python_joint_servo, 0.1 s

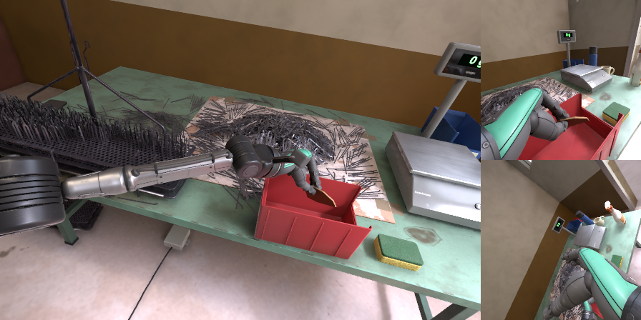R joints 22 62 47 144 68 -89 134, 401 -315 584, 81 59 -6, 54 -78 -31, 96, tips 15 -12 123, 21 106 124, 4 106 125, -13 107 122, -28 104 102. L joints 59 -3 -62 62 30 -30 50, 596 -234 145, 7 -61 -79, -91 28 -30, 0, tips 14 -37 124, 24 -48 125, 6 -53 125, -10 -43 56, -22 -41 51. Torso joints 227. Camera 120 -131 537, 79 13 -60, 24 -96 11
right.servo_j([0.382, 1.085, 0.817, 2.510, 1.186, -1.560, 2.330])
right.gripper.move(0.096)
right.move_thumb(0.015, -0.012, 0.123)
right.move_index(0.021, 0.106, 0.124)
right.move_middle(0.004, 0.106, 0.125)
right.move_ring(-0.013, 0.107, 0.122)
right.move_little(-0.028, 0.104, 0.102)
left.servo_j([1.023, -0.050, -1.089, 1.089, 0.526, -0.520, 0.872])
left.gripper.move(0.000)
left.move_thumb(0.014, -0.037, 0.124)
left.move_index(0.024, -0.048, 0.125)
left.move_middle(0.006, -0.053, 0.125)
left.move_ring(-0.010, -0.043, 0.056)
left.move_little(-0.022, -0.041, 0.051)
torso.move(0.227)

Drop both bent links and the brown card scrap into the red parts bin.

right.servo_j([0.381, 1.083, 0.817, 2.510, 1.186, -1.559, 2.329])
left.servo_j([1.047, -0.063, -1.192, 0.983, 0.542, -0.400, 0.934])
left.move_thumb(0.016, -0.049, 0.120)
left.move_index(0.021, -0.041, 0.122)
left.move_middle(0.006, -0.047, 0.122)
left.move_ring(-0.010, -0.043, 0.055)
left.move_little(-0.021, -0.041, 0.052)
